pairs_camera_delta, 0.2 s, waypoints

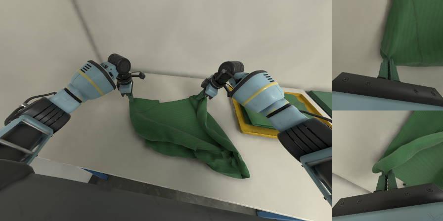R 184 -76 616, -35 40 85, -35 78 -51, 4. L -196 -66 630, 1 63 78, 11 77 -62, 3. Base. Head 9 49. Camera 486, 0 -66 -75

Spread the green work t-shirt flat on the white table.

R: position x=+8 y=-10 z=-24 rotation rx=+1.0 ry=-0.7 rz=-0.8 grip=+1 | L: position x=-7 y=-15 z=-21 rotation rx=+1.0 ry=+1.2 rz=+0.9 grip=+1
